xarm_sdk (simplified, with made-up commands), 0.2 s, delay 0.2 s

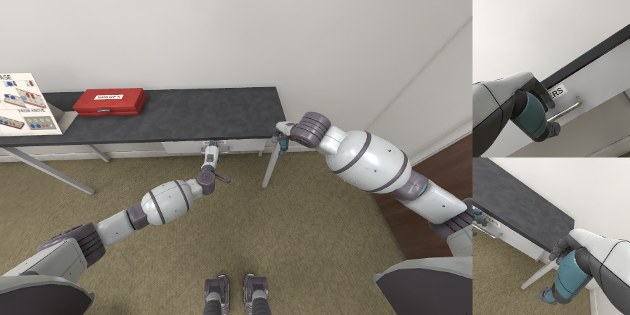R 598 -209 907, 0 0 -100, 100 1 0, 68, tips 21 14 153, 30 102 155, 6 102 154. L 705 97 721, 65 0 -76, -76 0 -65, 34, tips 22 -31 153, 29 -85 154, 6 -85 154. Base. Head -2 56. Camera 160 -3 1477, 56 -2 -83, -4 -100 0
right.set_servo_cartesian([598.5, -209.3, 906.7, 180.0, 0.0, 90.4])
right.set_gripper_position(484)
right.move_thumb(21.2, 13.9, 153.4)
right.move_index(29.9, 101.7, 155.0)
right.move_middle(5.9, 102.3, 154.4)
left.set_servo_cartesian([705.3, 97.2, 721.4, -139.7, -0.2, -90.1])
left.set_gripper_position(242)
left.move_thumb(21.6, -30.7, 153.0)
left.move_index(29.3, -85.1, 154.5)
left.move_middle(6.0, -84.7, 154.1)
base.move(0.0, 0.0, 0.0)
head.move(-2.1, 56.0)

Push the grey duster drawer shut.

right.set_servo_cartesian([598.3, -209.2, 906.8, 180.0, 0.0, 90.4])
right.set_gripper_position(483)
right.move_thumb(20.9, 13.7, 153.6)
right.move_index(29.8, 101.9, 155.0)
right.move_middle(6.0, 101.9, 154.5)
left.set_servo_cartesian([687.6, 96.5, 741.9, -139.7, -0.3, -90.0])
left.set_gripper_position(244)
left.move_thumb(21.8, -31.0, 153.0)
left.move_index(29.2, -85.2, 154.4)
left.move_middle(6.0, -85.4, 153.8)
base.move(0.1, 0.1, 0.0)
